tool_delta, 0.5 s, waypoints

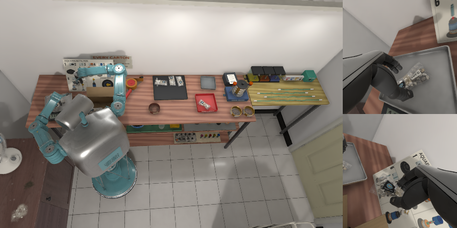R -621 1523 1132, 0 100 0, -69 0 73, 20, tips 16 26 124, 22 61 125, 4 61 126. L -812 1651 992, 1 100 0, 80 -1 -60, 61, tips 15 -9 125, 21 -85 126, 4 -84 125. Base. Camera 1734, 8 87 49, 100 -10 0

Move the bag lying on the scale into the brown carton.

R500500500500500500485t500508499i500495499m500496499 L500494533500500500496t500499500i500501500m500500500
